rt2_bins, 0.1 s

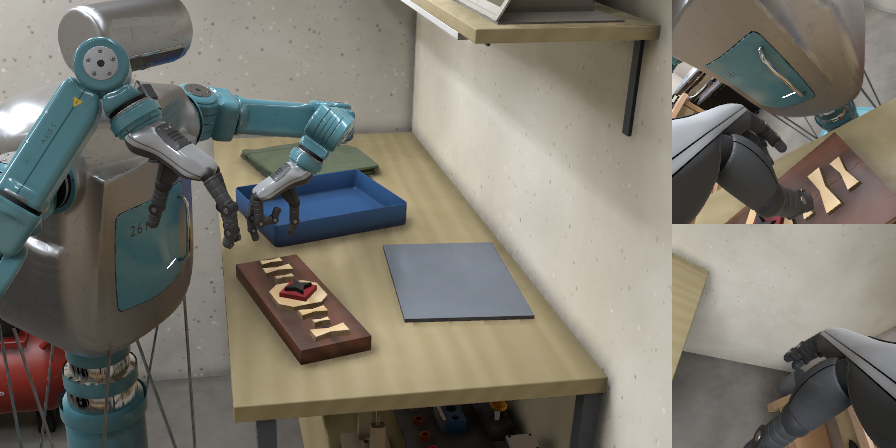R 462 -329 1154, 0 0 -100, 100 0 0, 96, tips 15 -12 123, 21 106 124, 4 106 125. L 317 155 936, -1 2 -100, 67 74 1, 37, tips 15 -11 124, 15 -83 125, 7 -43 74. Base. Camera 1051 -1197 1588, -38 84 -38, 91 41 1

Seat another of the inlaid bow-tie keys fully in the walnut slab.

0 128 128 128 128 128 128 0 128 128 128 128 128 128 128 128 128 128 128 134 128 128 128 151 128 128 128 128 128 128 128 128 128 128 128 128
